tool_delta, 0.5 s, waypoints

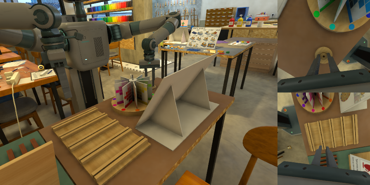R -281 242 536, 0 100 0, 45 0 -89, 18. L 52 409 982, 0 100 0, -100 0 0, 30. Base. Camera 431, -2 43 90, 100 6 0

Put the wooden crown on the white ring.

R500500500500500500500 L503502457500500500470 B500500500
